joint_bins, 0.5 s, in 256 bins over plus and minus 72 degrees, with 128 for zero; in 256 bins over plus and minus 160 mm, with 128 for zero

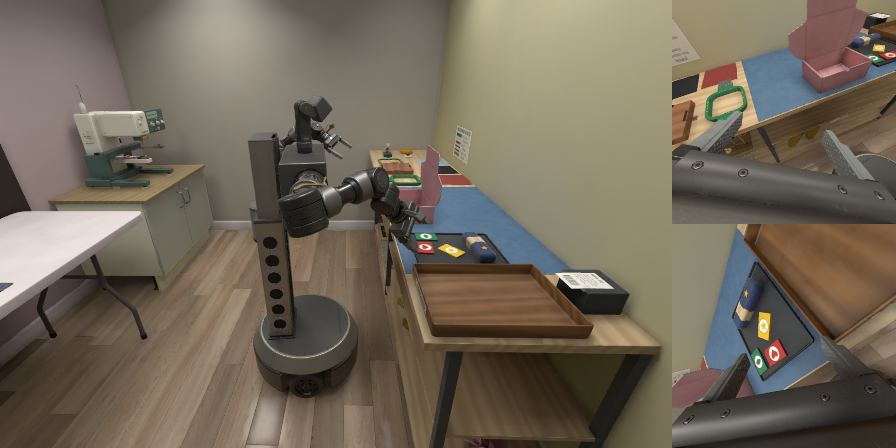R joints 27 102 -10 140 -54 -1 4, 424 -412 142, 64 24 -73, -44 -67 -60, 99. L joints 106 131 -54 142 -60 34 -95, 260 472 233, 80 -34 -50, -53 -79 -31, 110. Torso joints 588. Base. Camera 100 -1305 615, 5 90 -42, 100 -6 -2

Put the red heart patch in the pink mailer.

142 88 126 124 99 131 134 229 128 128 128 128 128 128 128 255 128 128 128 128
